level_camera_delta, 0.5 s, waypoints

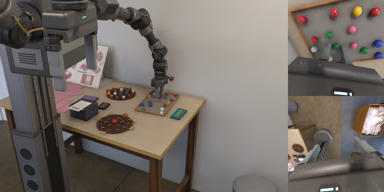R -129 187 510, 0 100 0, -30 0 -96, 110. L 101 754 1639, 0 100 0, -71 0 -70, 31. Base. Camera 779, 0 42 91, 100 0 0

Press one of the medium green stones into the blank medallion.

R500500500 L500488499499500500469 B500500500
